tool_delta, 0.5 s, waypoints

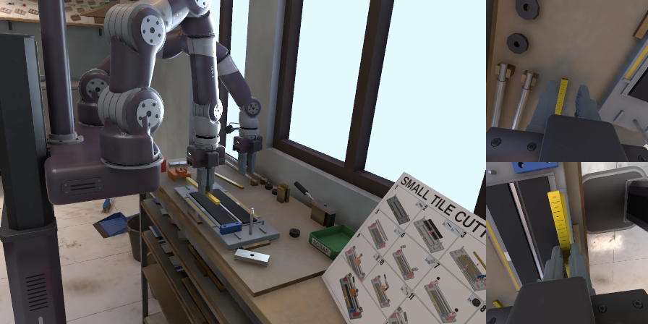R -81 383 932, 1 100 -1, -85 0 -52, 11. L 37 410 1189, 1 100 -1, -76 0 -65, 28. Base. Camera 497, 2 30 95, 100 -6 0

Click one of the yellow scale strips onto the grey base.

R491503511500499504489 L499498500500500501500 B500500500
